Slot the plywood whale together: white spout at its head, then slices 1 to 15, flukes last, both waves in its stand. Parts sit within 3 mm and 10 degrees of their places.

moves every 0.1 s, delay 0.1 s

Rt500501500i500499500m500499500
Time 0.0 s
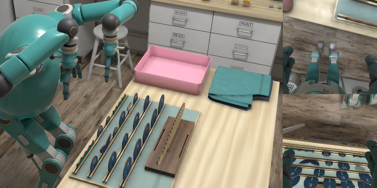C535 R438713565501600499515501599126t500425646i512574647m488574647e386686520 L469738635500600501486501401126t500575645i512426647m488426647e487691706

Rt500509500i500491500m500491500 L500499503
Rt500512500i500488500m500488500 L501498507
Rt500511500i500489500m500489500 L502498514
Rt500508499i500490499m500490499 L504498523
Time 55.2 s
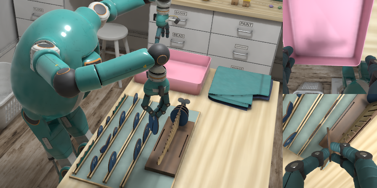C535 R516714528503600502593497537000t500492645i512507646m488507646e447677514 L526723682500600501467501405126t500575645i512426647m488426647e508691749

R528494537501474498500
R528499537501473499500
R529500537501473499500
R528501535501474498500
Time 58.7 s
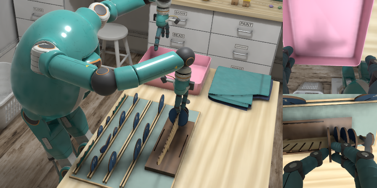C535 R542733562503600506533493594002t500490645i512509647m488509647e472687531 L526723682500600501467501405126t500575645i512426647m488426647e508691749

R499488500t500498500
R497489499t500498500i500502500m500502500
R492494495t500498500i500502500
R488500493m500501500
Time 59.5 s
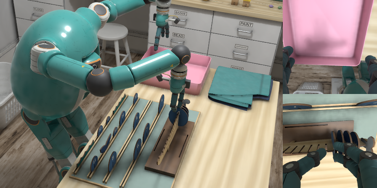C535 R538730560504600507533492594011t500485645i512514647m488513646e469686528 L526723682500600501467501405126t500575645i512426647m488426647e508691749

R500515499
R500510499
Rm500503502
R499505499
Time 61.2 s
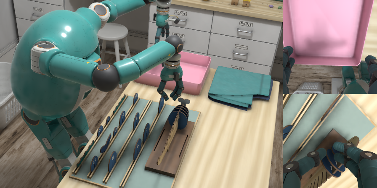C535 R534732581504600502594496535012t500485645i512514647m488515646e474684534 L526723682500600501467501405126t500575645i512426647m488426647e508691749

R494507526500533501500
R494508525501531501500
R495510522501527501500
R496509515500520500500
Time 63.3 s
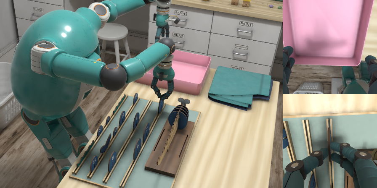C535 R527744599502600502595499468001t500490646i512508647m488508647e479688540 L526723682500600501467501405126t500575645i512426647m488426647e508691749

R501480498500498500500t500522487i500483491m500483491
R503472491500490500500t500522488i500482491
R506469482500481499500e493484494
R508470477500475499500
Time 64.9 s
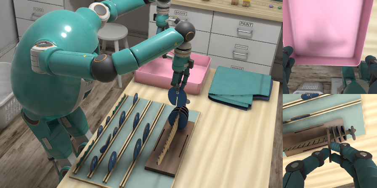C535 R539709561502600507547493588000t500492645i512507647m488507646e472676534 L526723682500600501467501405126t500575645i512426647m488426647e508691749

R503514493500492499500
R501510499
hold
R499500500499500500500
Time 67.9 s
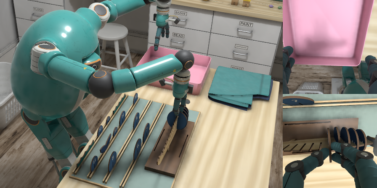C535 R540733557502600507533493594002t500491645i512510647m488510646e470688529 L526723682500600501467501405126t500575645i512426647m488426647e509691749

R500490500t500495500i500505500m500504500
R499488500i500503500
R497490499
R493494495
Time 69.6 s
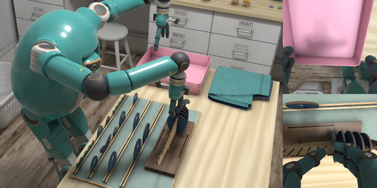C535 R537734555503600507533492594012t500485645i512514647m488513646e467689525 L526723682500600501467501405126t500575645i512426647m488426647e508691749

R494493494499507501500m500503502
R488492489499517501500
R481494483499526501500m500499500
R477500479499530501500m500498499
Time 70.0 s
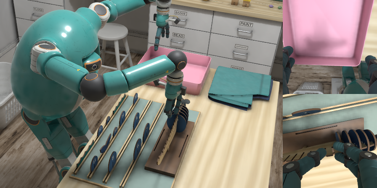C535 R534731553503600506545493589013t500485645i512514647m488516648e464687523 L526723682500600501467501405126t500575645i512426647m488426647e508691749

R476503478499532501500
R476505478499533502500m500499499e476496484
R477505479499533502500e474495485
R476506479499532502500e474496486
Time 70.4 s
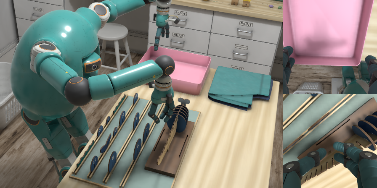C535 R522733542503600503585495553012t500485645i512514647m488514647e453686515 L526723682500600501467501405126t500575645i512426647m488426647e508691749

R476506478500532502500
R477507478500532502500
R477506479499532501500
R478507481500530501500
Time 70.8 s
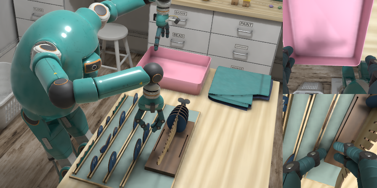C535 R512735532503600502600497507012t500485645i512514647m488514646e441685509 L526723682500600501467501405126t500575645i512426647m488426647e508691749

R480506482500527501500
R486505486500520501500
R491503491500513501500
R496502496500506501500
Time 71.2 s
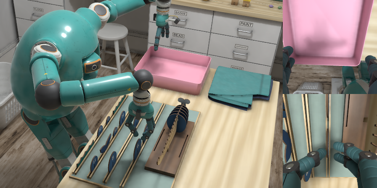C535 R504738526502600502596498471012t500485645i512514647m488514646e431685506 L526723682500600501467501405126t500575645i512426647m488426647e508691749

hold
R500500500500500500500
hold
R500501501
R499503501
R497506500500501500500
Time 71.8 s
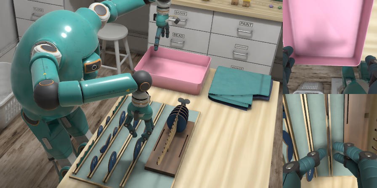C535 R503738525502600502595499468012t500485645i512514647m488514646e430685505 L526723682500600501467501405126t500575645i512426647m488426647e509691749

R498511500
R499514500t500504500i500495500m500496500
R500512500i500494500m500495500
R500507500t500504500
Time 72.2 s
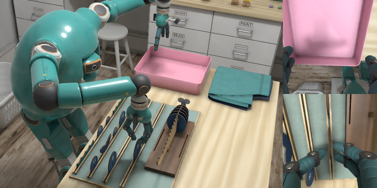C535 R503742525502600501594499467011t500486645i512513647m488514647e430686505 L526723682500600501467501405126t500575645i512426647m488426647e509691749

Rt500504500i500494499m500495500
Rt500504500i500495499m500495500
Rt500499500i500499500m500495500
Rt500505497i500496498m500497498
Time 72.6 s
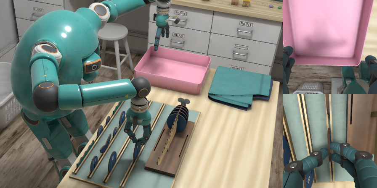C535 R503744525502600501594499467001t500490646i512508647m488508647e430686505 L526723682500600501467501405126t500575645i512426647m488426647e509691749

R500499500t500514493i500489495m500491495
R500491500t500522488i500484492m500486492
R501480501499498500500t500522488i500483491m500484492
R507471505499491500500e508489504
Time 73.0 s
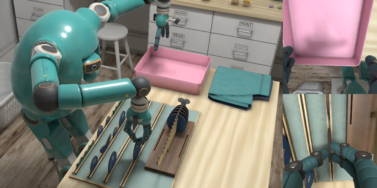C535 R503743525502600502594499467000t500491645i512507646m488507646e429686505 L526723682500600501467501405126t500575645i512426647m488426647e509691749

R514467510500483500500i500482491
R520468514500477499500
R522473517500473499500
R523476518500471499500
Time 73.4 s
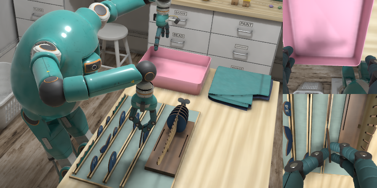C535 R508729529503600501599498489000t500492644i512507646m488507646e436682508 L526723682500600501467501405126t500575645i512426647m488426647e509691749

R524478518501470499500
R524481518501470499500
R525483519500470499500e526495516
R525485519500470499500e526493518
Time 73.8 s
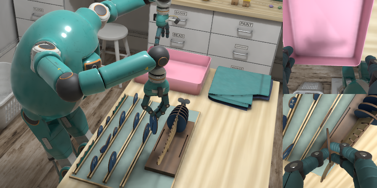C535 R518719537503600503594496534000t500492644i512507646m488507646e448681513 L526723682500600501467501405126t500575645i512426647m488426647e509691749

R525485519501469499500
R524488518501469499500
R525490519501469498500
R523494518501471498500
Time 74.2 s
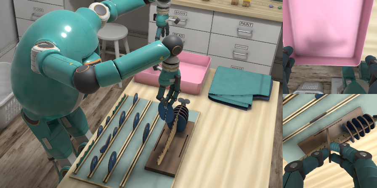C535 R529713545503600504568495573000t500492644i512507646m488507646e460679522 L526723682500600501467501405126t500575645i512426647m488426647e508691749

R521499516501474499500
R515505511501481499500
R508509506500489499500
hold
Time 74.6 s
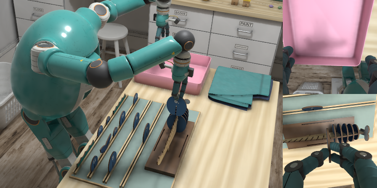C535 R538712552502600507536493593000t500492644i512507646m488507646e469679530 L526723682500600501467501405126t500575645i512426647m488426647e508691749

R500502500500499500500
hold
hold
R500504501501501500500
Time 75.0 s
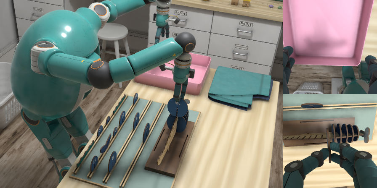C535 R539714553502600506532493594000t500492644i512507646m488507646e470680530 L526723682500600501467501405126t500575645i512426647m488426647e508691749

R500507501502501500500
R499511500
R499514500
R500515500e497504496
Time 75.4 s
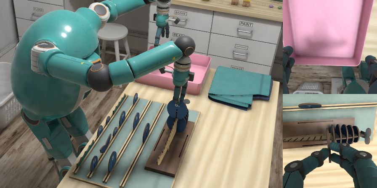C535 R539717553502600508533492594000t500492644i512507646m488507646e469682529 L526723682500600501467501405126t500575645i512426647m488426647e508691749

R500516500
R500517499
R500518499
R500519500
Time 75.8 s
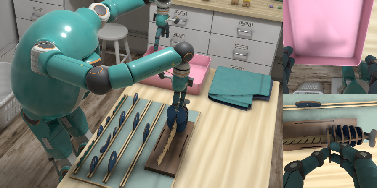C535 R539723553502600508533491594000t500492644i512507646m488507646e468684528 L526723682500600501467501405126t500575645i512426647m488426647e508691749

R500519500
R500518500
R500517500
R500514500
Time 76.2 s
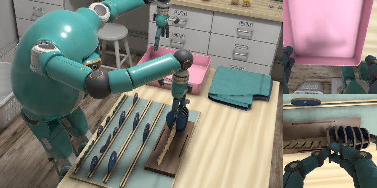C535 R539730553502600508533492594000t500492644i512507646m488507646e468687527 L526723682500600501467501405126t500575645i512426647m488426647e508691749

R499510500
R499506500
R500504500
Rt500520490m500484492
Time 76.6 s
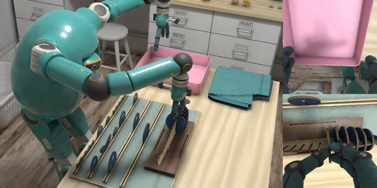C535 R539733553502600508533492594000t500492644i512507646m488507646e468689526 L526723682500600501467501405126t500575645i512426647m488426647e508691749

hold
R500502500t500515492i500486493m500488494
Rt500505498i500495498m500496498
R500501500t500499500i500501500m500501500
R500500500t500498500i500502500m500502500
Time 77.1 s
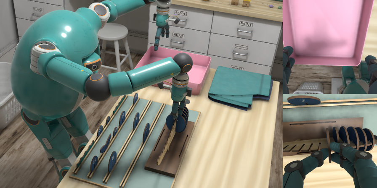C535 R539733553502600508533492594000t500491645i512507646m488508646e468689526 L526723682500600501467501405126t500575645i512426647m488426647e508691749

R500499500t500497500i500503500m500503500
R500495500t500496500i500504500m500503500
R500491500m500503500
R499489500i500504500m500503500
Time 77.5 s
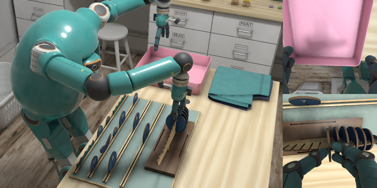C535 R539732553502600508533492594007t500487645i512511647m488511646e468689526 L526723682500600501467501405126t500575645i512426647m488426647e509691749

R498490499m500503500
R493495495t500499500
R489500492
R492507493
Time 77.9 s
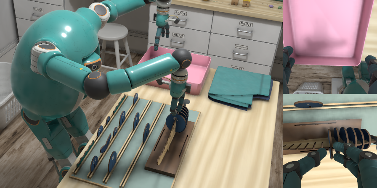C535 R537728552502600508533492594011t500485645i512514647m488514646e467687525 L526723682500600501467501405126t500575645i512426647m488426647e508691749

R497512497
R499514500t500499501
R500515500m500501501
R500513499
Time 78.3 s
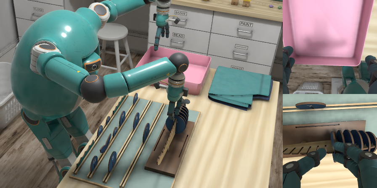C535 R535732551503600508533491594012t500485645i512514647m488513645e464689523 L526723682500600501467501405126t500575645i512426647m488426647e508691749

R499510499m500502502
hold
hold
R498499499500504501500m500502503e498495499
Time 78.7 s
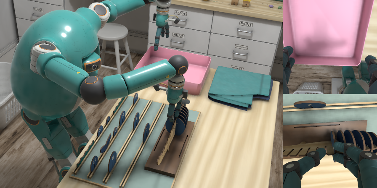C535 R535734551503600508533491594012t500484646i512514647m488513645e464690522 L526723682500600501467501405126t500575645i512426647m488426647e508691749

R495494499499509501500m500503503
R489494500499520501500
R484497499498531502500m500500499
R481501499498537502500m500499499
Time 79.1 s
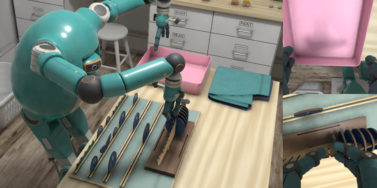C535 R532732550504600507553492584014t500484646i512514647m488516648e462688521 L526723682500600501467501405126t500575645i512426647m488426647e508691749

R481504499498539502500m500499499
R481506499499539502500
R481508499499538502500e486497491
R480508499499539502500e485496491
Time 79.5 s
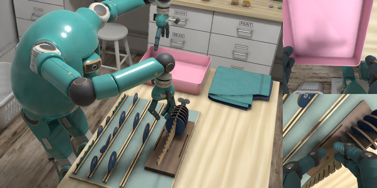C535 R523734550504600503591495541013t500484646i512514647m488515647e456688516 L526723682500600501467501405126t500575645i512426647m488426647e508691749

R481508499499538502500e486498492
R482509499500536502500
R484508499500532502500
R488506499500525501500
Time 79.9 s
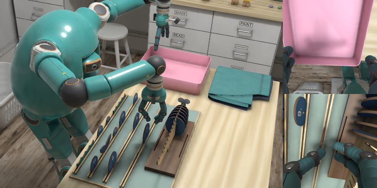C535 R515738549503600501599498487013t500484646i512514647m488515647e450687513 L526723682500600501467501405126t500575645i512426647m488426647e508691749

R493504500500516501500
R496502500500508501500
hold
hold
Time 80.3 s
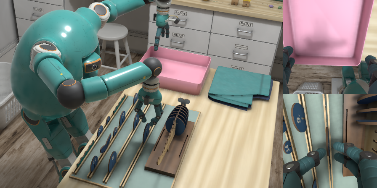C535 R512739549502600501594499467013t500484646i512514647m488515647e447687511 L526723682500600501467501405126t500575645i512426647m488426647e508691749

hold
R498502501501499499500
R496505501
R497510501
R499513501t500505500i500496500m500495500
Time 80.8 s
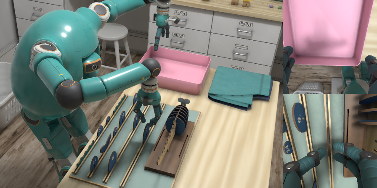C535 R511740550502600502595498467013t500484646i512514647m488515647e446688511 L526723682500600501467501405126t500575645i512426647m488426647e508691749

R500512500t500506500i500495500m500494500
R500507500t500506500i500495500m500494500
R500503500t500506500i500495500m500494500
Rt500506500i500495500m500494500
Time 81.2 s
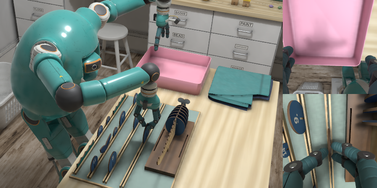C535 R511745550502600502595498468004t500489646i512510647m488510647e446690510 L526723682500600501467501405126t500575645i512426647m488426647e508691749

Rt500502499i500499499m500498499
Rt500510495i500493497m500492496
R500499500t500518489i500487493m500486492
R500490500t500523486i500482491m500481490
R501479500500498500500t500522487
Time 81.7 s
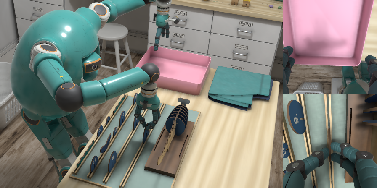C535 R511745550502600502595498468000t500492645i512508647m488508647e446690510 L526723682500600501467501405126t500575645i512426647m488426647e508691749

R506469499500490500500
R512463499500480499500e509485507
R517466500500472499500e514486510
R519471499500468499500
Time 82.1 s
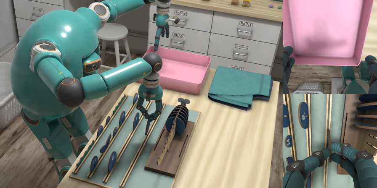C535 R514732549503600502598497483000t500493645i512508646m488508647e448685512 L526723682500600501467501405126t500575645i512426647m488426647e508691749

R520475499500466499500
R520477498500465499500
R520480499500465498500
R521482499500464498500
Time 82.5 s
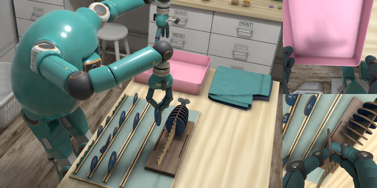C535 R522721549503600503594496533000t500493645i512508646m488508647e455682517 L526723682500600501467501405126t500575645i512426647m488426647e508691749

R521484499500464498500
R521487499501464498500e517493515
R520492498501465499500
R518497499501468499500
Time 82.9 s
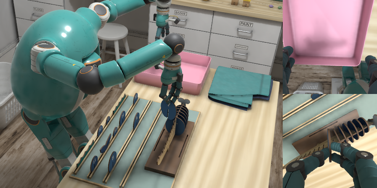C535 R531713548504600505564494577000t500493645i512508646m488508647e462680523 L526723682500600501467501405126t500575645i512426647m488426647e508691749

R513504499501477499500
R507508500500487499500
R503507500
hold
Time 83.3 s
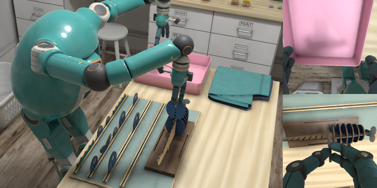C535 R537714548502600507533493594000t500493645i512508646m488508647e467681528 L526723682500600501467501405126t500575645i512426647m488426647e508691749

hold
hold
R499503499500499500500
R498506498501498500500
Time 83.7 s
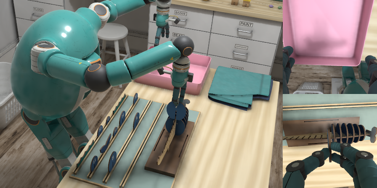C535 R537715548503600506532493594000t500493645i512508646m488508647e467681527 L526723682500600501467501405126t500575645i512426647m488426647e508691749

R499510499
R500513500
R500514500
R500515500
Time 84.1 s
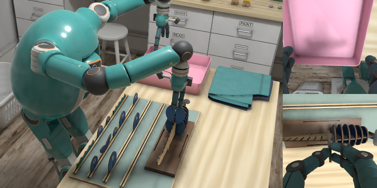C535 R537720548503600507531492595000t500493645i512508646m488508647e466683526 L526723682500600501467501405126t500575645i512426647m488426647e508691749

R500517500
R500517500
R500517500
R500517500
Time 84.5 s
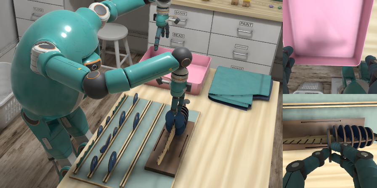C535 R537726548503600507531492595000t500493645i512508646m488508647e466686525 L526723682500600501467501405126t500575645i512426647m488426647e508691749

R499517499e497505497
R499516499t500520489i500482491e497504497
R500514499
R500511499
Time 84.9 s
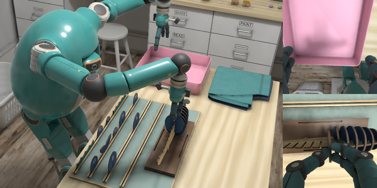C535 R537732548503600507531492595000t500493645i512508646m488508646e465689524 L526723682500600501467501405126t500575645i512426647m488426647e508691749

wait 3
Rt500511495i500490496m500490496
Rt500500499i500499500m500499500
R500501500t500499500i500501500m500501500
R500500500t500498500i500503500m500503500
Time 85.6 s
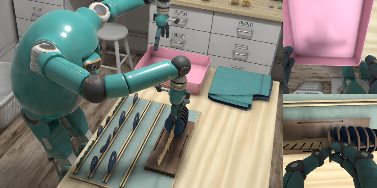C535 R537733548503600507531492595000t500491645i512509647m488509647e465690524 L526723682500600501467501405126t500575645i512426647m488426647e508691749

R500495499t500497500i500504500m500504500
R499490499t500495500i500505500m500505500
R499487500t500495500
R498489499i500502500
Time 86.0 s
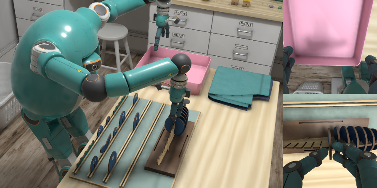C535 R537730548502600507531492595009t500487645i512513647m488513647e465689524 L526723682500600501467501405126t500575645i512426647m488426647e508691749

R493494496
R489500493
R492507494
R497512498
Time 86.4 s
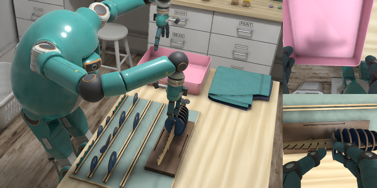C535 R534729546503600507531492595013t500485645i512515647m488515647e463688522 L526723682500600501467501405126t500575645i512426647m488426647e508691749

R499514500
R500515500
R500513500m500501500
R499509500
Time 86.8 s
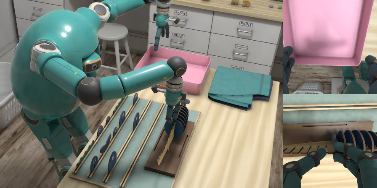C535 R533733546503600507531492595012t500485645i512515647m488514646e461690520 L526723682500600501467501405126t500575645i512426647m488426647e508691749

R499505500
hold
Rm500502501
Rm500502502
R499503499
R495498498500503501500
R488493496500507501500m500502502
